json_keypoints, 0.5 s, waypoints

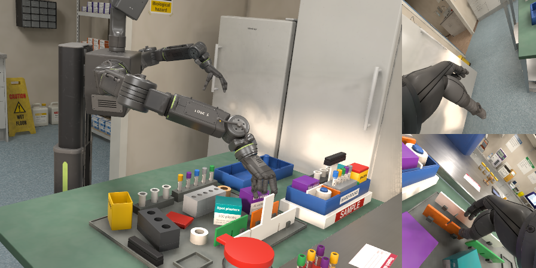R 585 -572 93, 7 -7 -100, 73 -68 9, 28, tips 13 18 105, 20 58 106, 5 59 105, -8 34 56, -18 32 50. L 456 358 230, 0 0 -100, -100 0 0, 81, tips 13 10 103, 18 -89 104, 3 -90 105, -11 -90 102, -24 -88 86. Base. Camera 384 -1642 552, 1 96 -27, 100 1 9
{"right": {"points": [576.4, -563.9, 212.9, 567.0, -555.6, 91.2, 602.0, -588.1, 95.7], "thumb": [12.8, 18.1, 104.8], "index": [19.8, 58.5, 105.6], "middle": [5.2, 58.9, 105.4], "ring": [-8.5, 34.0, 55.8], "little": [-17.7, 32.4, 50.2]}, "left": {"points": [456.1, 358.3, 349.7, 405.5, 358.2, 229.8, 506.1, 358.3, 229.7], "thumb": [12.6, 10.4, 103.3], "index": [17.7, -89.1, 104.2], "middle": [3.4, -89.6, 105.2], "ring": [-10.5, -90.1, 102.1], "little": [-23.7, -87.9, 85.7]}, "base": [0.0, 0.0, 0.000]}

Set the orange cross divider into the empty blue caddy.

{"right": {"points": [575.8, -563.7, 196.6, 569.0, -557.5, 75.1, 599.7, -585.9, 79.2], "thumb": [12.8, 22.1, 104.7], "index": [19.8, 56.0, 105.1], "middle": [5.2, 56.7, 104.9], "ring": [-8.6, 33.3, 55.4], "little": [-17.8, 32.2, 50.7]}, "left": {"points": [456.4, 358.5, 349.5, 405.8, 358.2, 229.6, 506.4, 358.3, 229.4]}, "base": [0.0, 0.1, 0.000]}
